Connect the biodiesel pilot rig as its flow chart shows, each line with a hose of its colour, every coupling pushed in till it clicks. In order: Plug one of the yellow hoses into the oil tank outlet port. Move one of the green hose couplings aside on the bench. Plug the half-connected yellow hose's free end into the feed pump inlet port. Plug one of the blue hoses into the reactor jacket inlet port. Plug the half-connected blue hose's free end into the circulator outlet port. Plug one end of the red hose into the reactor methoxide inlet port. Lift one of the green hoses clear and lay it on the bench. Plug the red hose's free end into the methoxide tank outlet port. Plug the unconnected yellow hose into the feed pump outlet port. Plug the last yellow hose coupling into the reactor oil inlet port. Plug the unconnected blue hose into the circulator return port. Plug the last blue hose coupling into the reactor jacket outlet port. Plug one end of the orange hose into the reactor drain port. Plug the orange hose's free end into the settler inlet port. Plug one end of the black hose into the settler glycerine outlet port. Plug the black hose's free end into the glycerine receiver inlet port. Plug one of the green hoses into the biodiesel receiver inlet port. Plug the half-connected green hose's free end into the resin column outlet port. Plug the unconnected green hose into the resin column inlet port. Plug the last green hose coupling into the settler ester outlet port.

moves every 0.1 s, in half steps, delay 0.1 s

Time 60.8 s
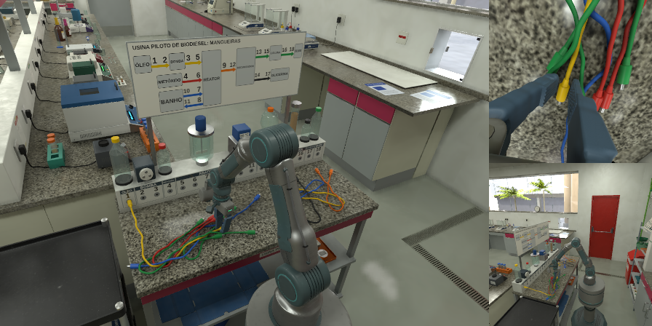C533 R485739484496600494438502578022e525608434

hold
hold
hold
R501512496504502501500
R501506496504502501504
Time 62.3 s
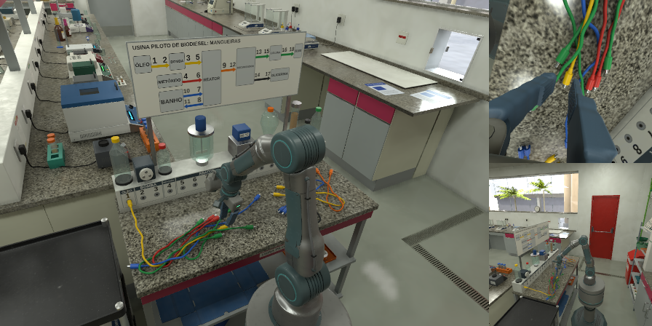C533 R489724483485598511440482578026e538599416

R501498498
hold
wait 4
R500498497
hold
hold
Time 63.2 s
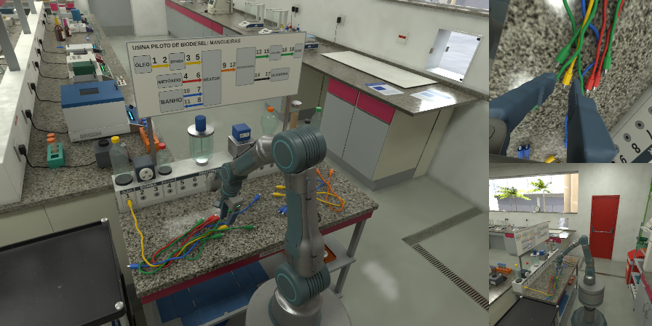C533 R489724483485598511439482577026e539599416

hold
R507512514500500500497
R511528527
R514542536502502501500
R514546536
R512548523
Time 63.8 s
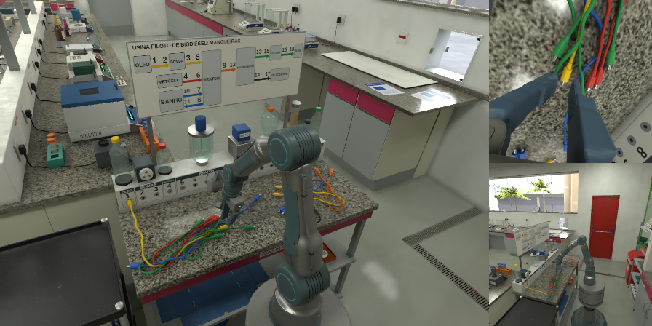C533 R490729488485598511440482578023e536601421

R505544512
R498536499
R492526491
R483514483
R475502480
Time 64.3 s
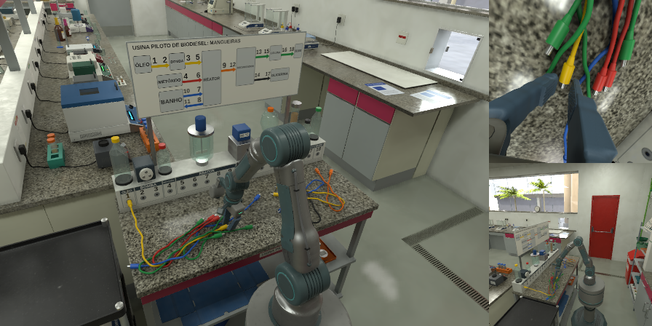C533 R491740491485598511440482578023e532604430

R471502476
R471502476500500500500
R481504482
R489506488
hold
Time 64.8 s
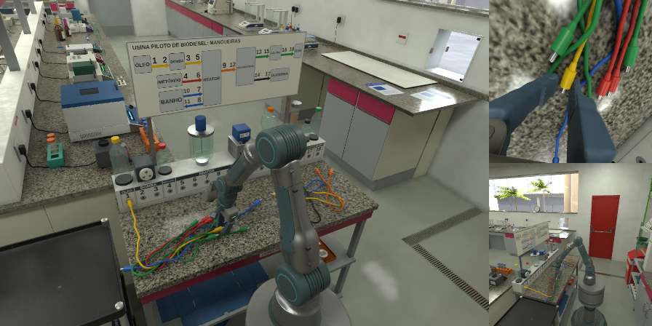C533 R485740486485598512440482578022e529604428

hold
hold
hold
hold
hold
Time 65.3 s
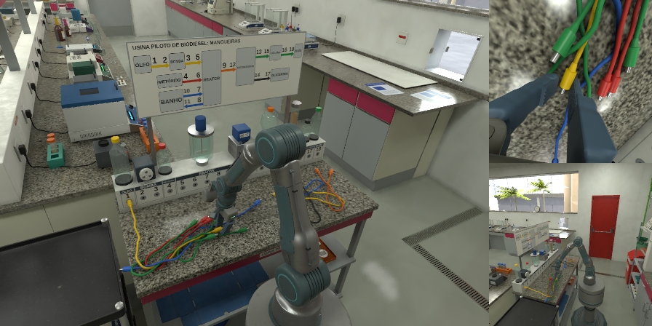C533 R485740486485598511439482578022e529605428

hold
R471496476
R448490456
R456492463
R483496483
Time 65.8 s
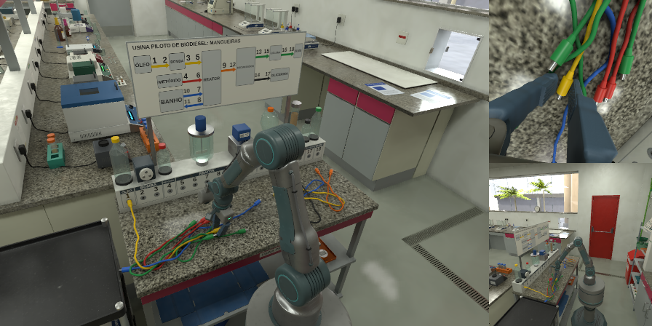C533 R479740482485598511440482578023e527604426

hold
hold
hold
R501498498500500500477
hold
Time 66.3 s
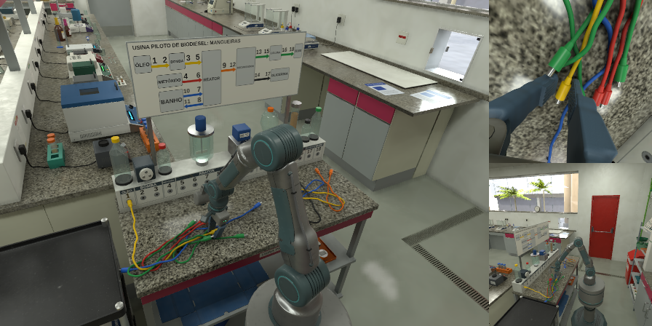C533 R477739480485598512440482578023e527604425

R501496498
hold
hold
hold
R501478498
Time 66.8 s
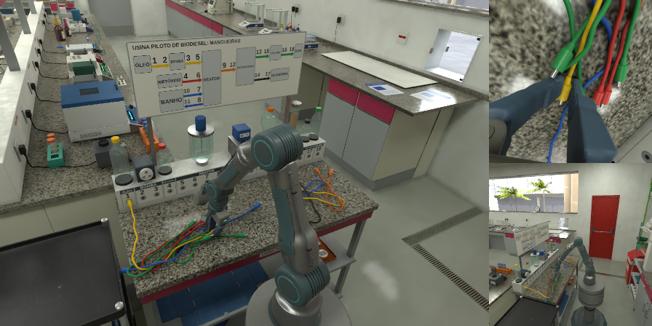C533 R477739480485598511440482578013e527604425

R500454500
R500434500
R499430502500496500500
R492434506500488500500
R484446513500478500500
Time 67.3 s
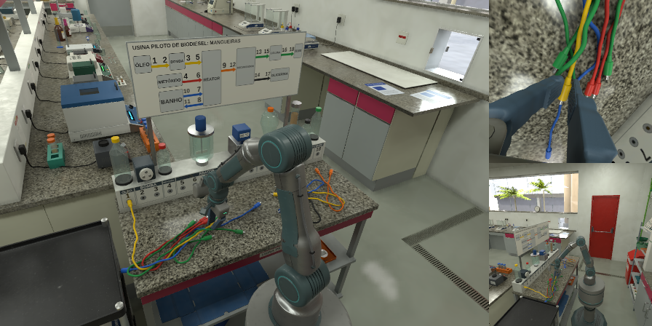C533 R477728480485598512439482577013e532601419

R475464518500468500500
R466480523500460500500
R456490529499448501500
R448492535498438501500
R446492538498432501500
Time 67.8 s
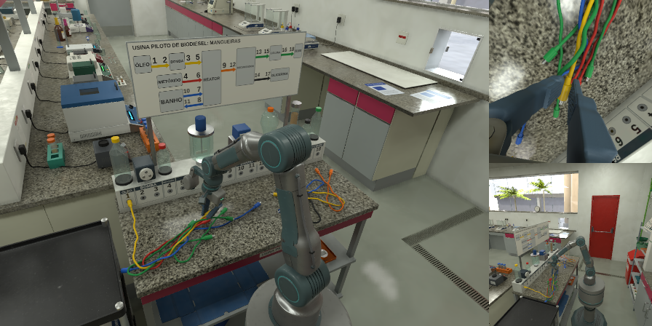C533 R469720485483598506418482554013e530602422

R443492539500430500500
R439494538502430499500
R433494535502432500500
R425496524504440498500
R419498513506452496500
